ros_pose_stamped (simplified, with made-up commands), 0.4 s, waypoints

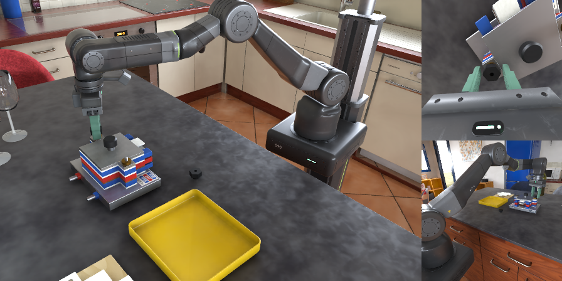R 706 -337 119, 0 0 -100, 57 82 0, 42. Base. Camera 1164 431 628, -66 -54 -53, -65 76 4
pose: {position: {x: 0.7064, y: -0.3365, z: 0.1189}, orientation: {x: 0.296, y: 0.955, z: 0.000, w: 0.000}}
gripper: {position: 0.0424}
base: {forward: 0.0000, left: 0.0000, turn_left: 0.000}

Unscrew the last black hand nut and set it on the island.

pose: {position: {x: 0.7066, y: -0.3376, z: 0.1216}, orientation: {x: 0.608, y: 0.794, z: 0.000, w: -0.001}}
base: {forward: 0.0000, left: -0.0001, turn_left: 0.000}
